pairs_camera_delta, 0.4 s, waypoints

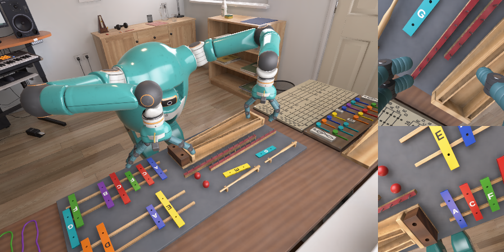R -88 109 714, 7 82 57, -98 15 -10, 126, tips 0 -102 126, 12 102 129, -12 102 129. L 296 -39 926, 7 82 57, -94 -14 32, 73, tips 0 51 146, 12 -39 141, -12 -39 141. Base. Camera 662, -7 -82 -57

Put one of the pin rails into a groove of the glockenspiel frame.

R: position x=+0 y=+0 z=+0 thumb thumb_x=+0 thumb_y=-1 thumb_z=+0 index index_x=+0 index_y=+1 index_z=+0 middle middle_x=+0 middle_y=+1 middle_z=+0 | L: position x=+22 y=+45 z=+35 rotation rx=+1.5 ry=+23.3 rz=+16.1 grip=-25 thumb thumb_x=+0 thumb_y=-15 thumb_z=-12 index index_x=+0 index_y=+10 index_z=-11 middle middle_x=+0 middle_y=+10 middle_z=-11 | base forward=+0 left=+0 turn_left=+0.0
